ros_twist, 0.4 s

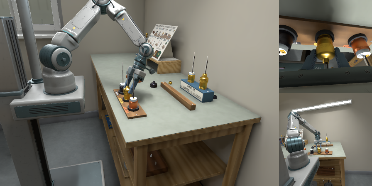R 394 -54 71, -47 -15 -87, 30 -96 0, 46. Base. Camera 215 -931 432, 25 89 -39, 97 -26 2

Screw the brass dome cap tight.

twist: {linear: {x: 0.001, y: -0.002, z: -0.002}, angular: {x: 0.01, y: 0.01, z: -1.95}}
gripper: {position: 0.035}
cmd_vel: {linear: {x: 0.000, y: 0.000}, angular: {z: 0.000}}
